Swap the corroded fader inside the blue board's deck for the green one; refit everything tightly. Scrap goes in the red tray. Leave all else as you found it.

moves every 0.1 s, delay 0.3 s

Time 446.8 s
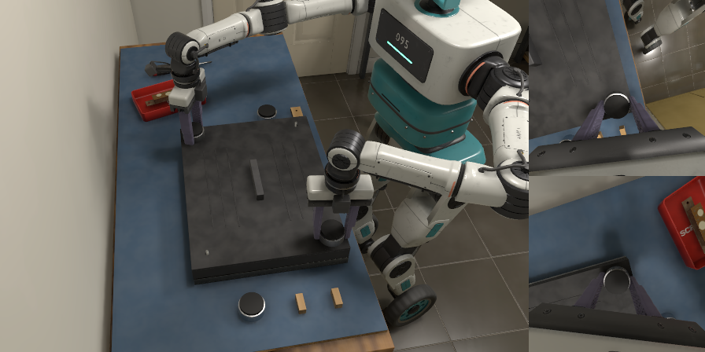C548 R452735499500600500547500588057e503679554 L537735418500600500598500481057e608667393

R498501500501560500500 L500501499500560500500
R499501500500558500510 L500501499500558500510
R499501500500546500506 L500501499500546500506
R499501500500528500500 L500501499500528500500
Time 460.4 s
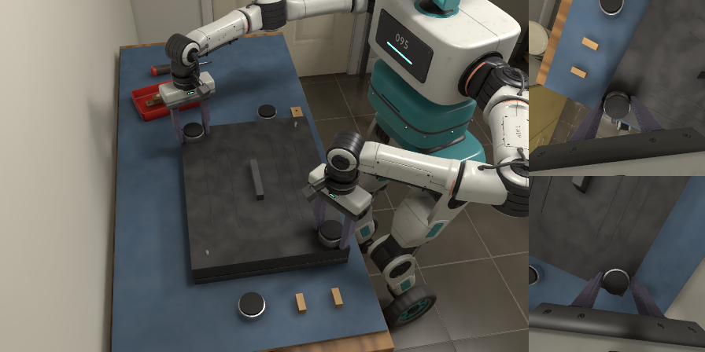C548 R452736499500600500424500435063e502676555 L537736418500600500416500554063e608665393

R500500500500483500500 L500500500500483500500
hold
hold
hold
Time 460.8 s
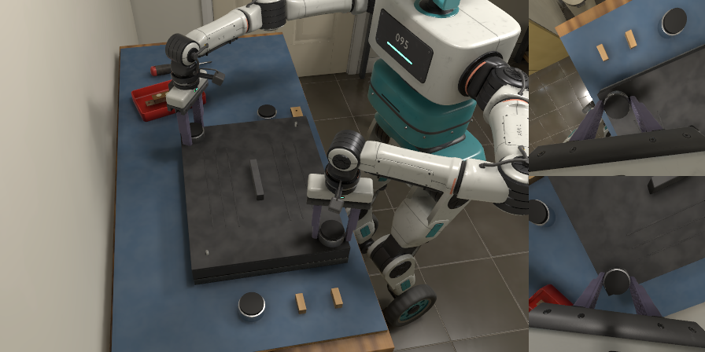C548 R452736500500600500466500406057e502675555 L537736418500600500400500506057e608664393

R500500499500500500500
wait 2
R500500499500522500500 L500500500500522499500
R500500499500544500500 L500500500500544499500
R500500499500552500500e501505498 L500500500500552499500
R500500499500552500500 L500500500500552499500
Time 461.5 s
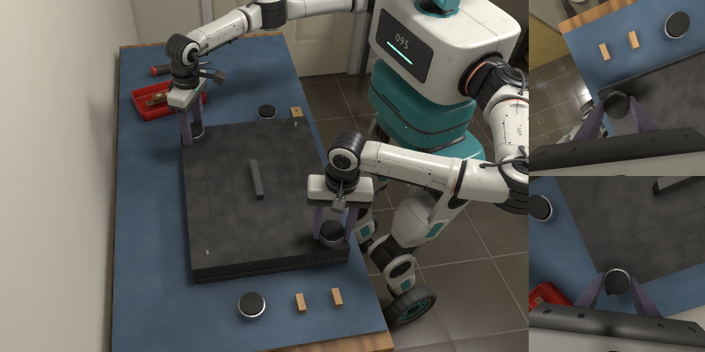C548 R452736500500600500455500411057e502675555 L537736418500600500402500518057e608664393

R499500499500553500500 L500500500500552499500
R499500499500553500500 L500500500499553500500
R499499499500553500500 L500500500499553500500e501498500
R499499499500553500500 L501500500499552500500
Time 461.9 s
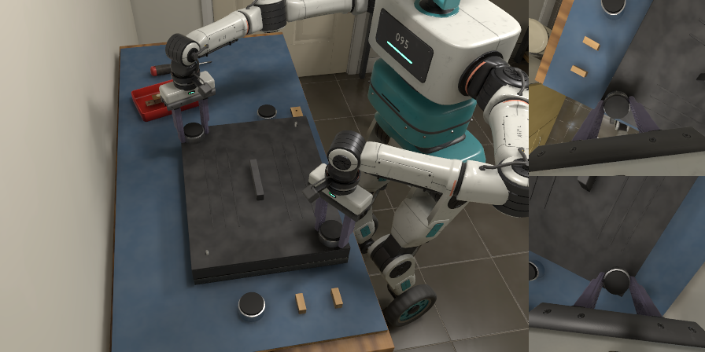C548 R452736500500600500405500468057e502677555 L537736418500600500442500582057e608665393

R499499499500553500500 L501500500499552499500
R499499499500553500500 L501500499499553499500
R499499499500553500500 L500500499499553500500
R499499499500553500500 L500500499499553500500
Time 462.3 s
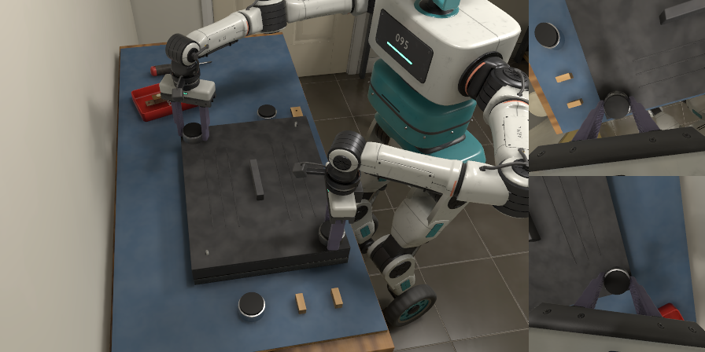C548 R452736500500600500410500544057e502678554 L537736418500600501517500599057e608666393

R498499499500553500500 L500500499499552500500e500499500
R498499499500553501500 L500500499499552500500
R498499499500554501500 L500500499499553500500
R498499499500554501500 L500500499499553501500
